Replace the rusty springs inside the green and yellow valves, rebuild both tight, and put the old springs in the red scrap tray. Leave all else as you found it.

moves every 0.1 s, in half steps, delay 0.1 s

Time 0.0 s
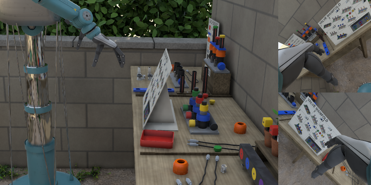C518 R469598648500600500599500514096t515488623i521606624m504606625e390511618 L436600747500600500401500486096t515512623i521394624m504394625e372556806

hold
R494490500t500506501i500494501m500494500
R486474502t500511501i500489501m500488500
R474458500500498500500t500508501i500491501m500488500
R466446496500496500500t500506500m500495500
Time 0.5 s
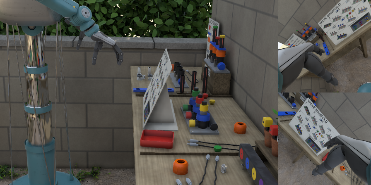C518 R467594649500600500599500514087t515496624i521597626m504598625e389508617 L436600747500600500401500486096t515512623i521394624m504394625e372556806

R466442494500492500500t500501500e534378478
R470452494500486500500t500513501i500492501m500497500e562362494
R472462494502482502500t500502500i500499500m500498500
R474466488502482502500t500508500i500496500m500497500
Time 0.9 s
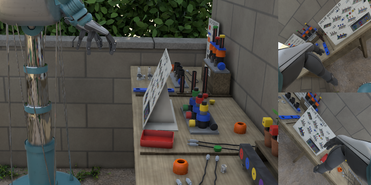C518 R460583647501600499597499523074t515504625i521591626m504594625e395485613 L436600747500600500401500486096t515512623i521394624m504394625e372556806

R474466480500482500500t500496499i500503499m500499500
R474472474500478500500i500500499
R476478472500474500500
R480482470500472502500t500498500
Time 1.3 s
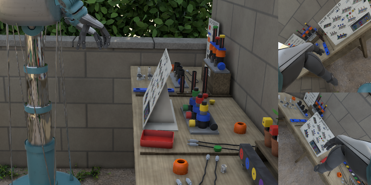C518 R455577643501600500593499538075t515502624i521592625m504592625e396471614 L436600747500600500401500486096t515512623i521394624m504394625e372556806

R482484470500470502500
R482486470500468502500
R482486474500472500500
R486488478500478500500
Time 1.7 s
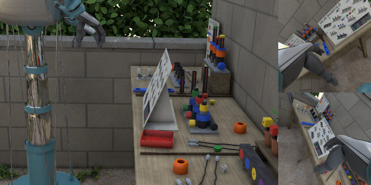C518 R451573637500600500582500557076t515501624i521592625m504592625e388471612 L436600747500600500401500486096t515512623i521394624m504394625e372556806

R492492486500486500500
hold
hold
hold
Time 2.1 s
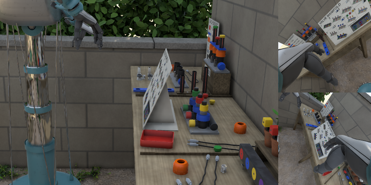C518 R449572634500600500577500564076t515501624i521592625m504592625e385471612 L436600747500600500401500486096t515512623i521394624m504394625e372556806

hold
R508500504500500498500
R520498510500498494500
R532496516500496488500e512506500
R544494522500496484500e516512500
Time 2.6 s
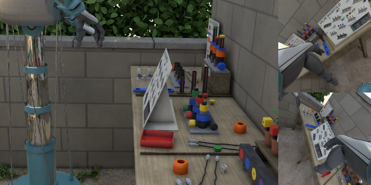C518 R452572636503600500576498565076t515501624i521592625m504592625e386472612 L436600747500600500401500486096t515512623i521394624m504394625e372556806

R554492528500498482500e518516500
R564490532498498478500e524522502
R568490536498498476500e526524504
R570490538498502476500e526532504
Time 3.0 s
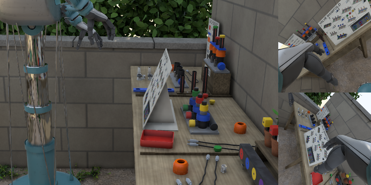C518 R465570642518598499574487566076t515501624i521592625m504592625e390475612 L436600747500600500401500486096t515512623i521394624m504394625e372555806

R572488538496504476500e522538500
R570488534496506476500
R562492528496510480500
R554496522494514486500e512546506
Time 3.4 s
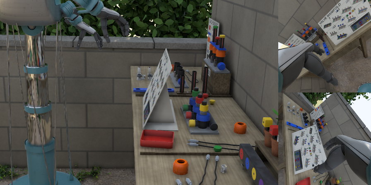C518 R480568649534594496573476564076t515501624i521592625m504592625e394482613 L436600747500600500401500486096t515512623i521394624m504394625e372556806

R542502514492516492500e504552506
R526510504492516500500e492558506
R512514492494516506500e488558508
R498518488494514512500e480556508
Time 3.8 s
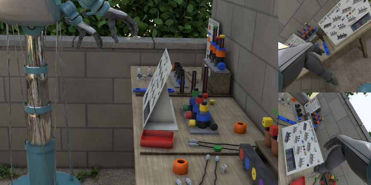C518 R487569651536592487579477556076t515501624i521592625m504592625e395493614 L436600747500600500401500486096t515512623i521394624m504394625e372556806

R482522482496510516500e472552508
R468524478498508520500e464548508
R456522474500504522500e458542508
R446518474502500524500e454536508
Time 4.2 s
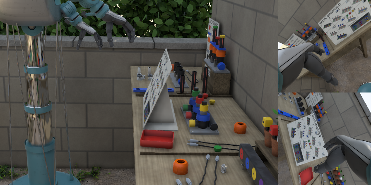C518 R482574647522596483586489550076t515501624i521592625m504592625e390504615 L436600747500600500401500486096t515512623i521394624m504394625e372556806

R440514474506496522500e450530508
R438508474508494520500e448524508
R436502474508492518500e450518508
R438496476510490514500e452514508
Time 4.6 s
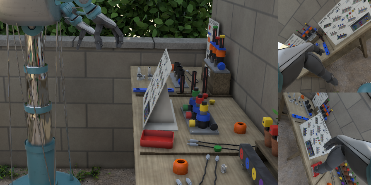C518 R468576641507599488585500553076t515501624i521592625m504592625e379511617 L436600747500600500401500486096t515512623i521394624m504394625e372556806

R442492478510488510500e454508508
R448488480508488508500e458504506
R454486482508490506500e464500506
R462488484508492502500e470498504
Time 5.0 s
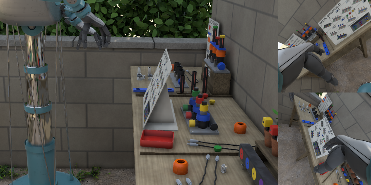C518 R455574637501600496580502560076t515501624i521592625m504592625e369513619 L436600747500600500401500486096t515512623i521394624m504394625e372556806

R470488486506494500500
R478490490504494502500
R488492494
R494498498
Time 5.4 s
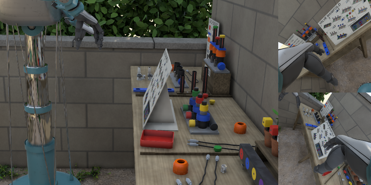C518 R450572635500600500577500564076t515501624i521592625m504592625e363513620 L436600747500600500401500486096t515512623i521394624m504394625e372556806

R498500500500500500500
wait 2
B500500501
B501498505
B501495512
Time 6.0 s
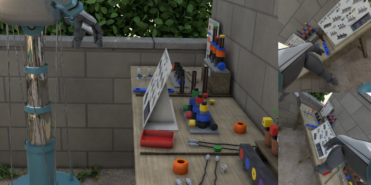C518 R449572635500600500577500564076t515501624i521592625m504592625e362513620 L436600747500600500401500486096t515512623i521394624m504394625e372556806

B502492520
B503490528
B504487536
B505484543
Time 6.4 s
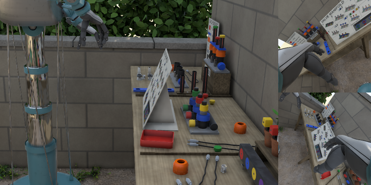C518 R457572637500600500573500568076t515501624i521592625m504592625e371513617 L437600748500600500402500480096t515512623i521394624m504394625e370556803

B506482549
B506480554
B507478560
B508477565
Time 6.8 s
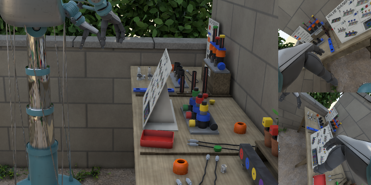C518 R476572644500600500562500579076t515501624i521592625m504592625e394513612 L440600751500600500406500466096t515512623i521394624m504394625e365556796

B509475569
B509474573
B509473576
B509472578
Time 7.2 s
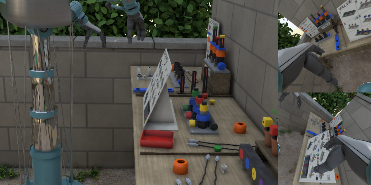C518 R501572660500600500544500590076t515501624i521592625m504592625e428513611 L443600757500600500416500446096t515512623i521394624m504394625e360556784

B510471580
B510471581
B510471580
B510471579
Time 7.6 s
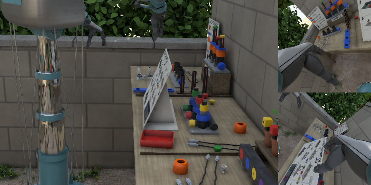C518 R524572684500600500520500598076t515501624i521592625m504592625e466513619 L444600764500600500432500427096t515512623i521394624m504394625e357556770

B510471578
B510472576
B509474573
B508475569
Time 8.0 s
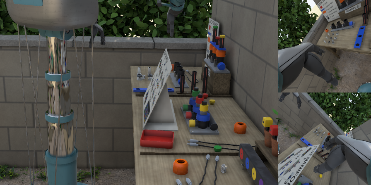C518 R542572713500600500495500600076t515501624i521592625m504592625e501513636 L444600771500600500451500413096t515512623i521394624m504394625e359556755

B508477565
B507478560
B506480555
B506482549
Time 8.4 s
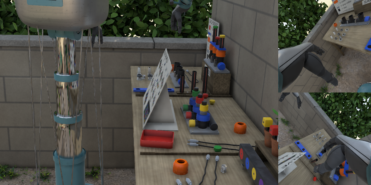C518 R550572740500600500475500597076t515501624i521592625m504592625e526513656 L443600777500600500470500404096t515512623i521394624m504394625e362556744

B505485542
B504487535
B503490528
B502493521
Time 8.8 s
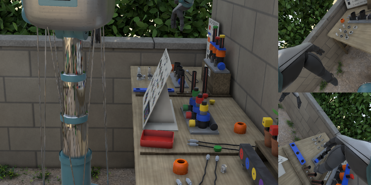C518 R552572757500600500463500593076t515501624i521592625m504592625e540513672 L442600780500600500482500402096t515512623i521394624m504394625e366556737

B501495513
hold
B495498500
B486495500
